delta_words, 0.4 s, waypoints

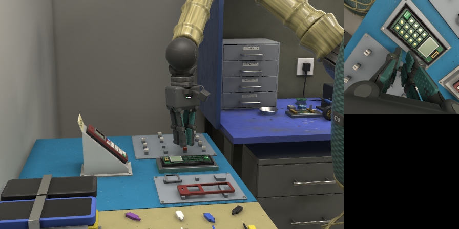R 32 383 1246, 2 100 -6, -84 -1 -55, 11. Camera 440, 0 25 97, 100 0 0

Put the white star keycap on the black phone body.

R right 13 near 21 cw 46 close 5
